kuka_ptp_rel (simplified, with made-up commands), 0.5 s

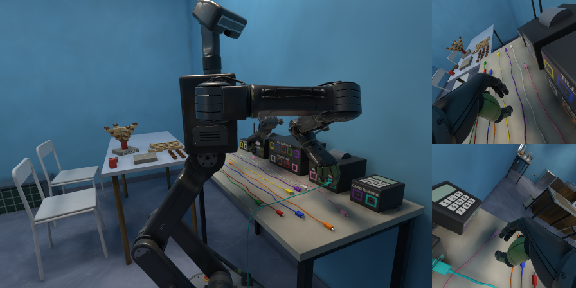R joints 89 2 -111 98 -111 105 -12, 420 -18 100, 13 3 -99, 39 -92 2, 30, tips 15 24 125, 24 69 126, 6 69 125, -10 40 66, -21 39 59. L joints 98 72 -134 138 -108 106 21, 211 391 96, 3 13 -99, 61 -78 -8, 27, tips 15 -26 124, 23 -68 125, 6 -68 125, -10 -40 66, -22 -39 59. Torso joints 431. Base. Camera 91 -815 444, -8 97 -24, 100 7 -5

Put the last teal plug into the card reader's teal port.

R: PTP_REL {A1 -8.21, A2 -8.55, A3 8.75, A4 -8.01, A5 -7.30, A6 7.82, A7 -4.17}
R: GRIP(30.3)
L: PTP_REL {A1 0.38, A2 0.02, A3 0.25, A4 0.27, A5 0.52, A6 0.44, A7 0.07}
L: GRIP(27.2)
SET_torso({t1 -2.5})
